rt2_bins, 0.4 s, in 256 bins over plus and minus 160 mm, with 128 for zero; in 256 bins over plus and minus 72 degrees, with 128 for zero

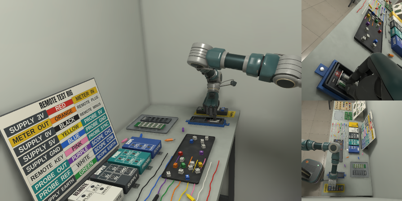R -62 -525 29, -1 1 -100, 96 27 -1, 0, tips 14 42 124, 17 52 125, 6 44 68, -10 41 61, -21 40 55. Base. Camera 1039 26 561, -70 -64 -32, -64 76 -10

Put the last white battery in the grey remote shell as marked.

0 128 128 135 128 128 129 255 128 124 129 128 132 129 128 128 128 128 128 128 127 128 129 128 128 128
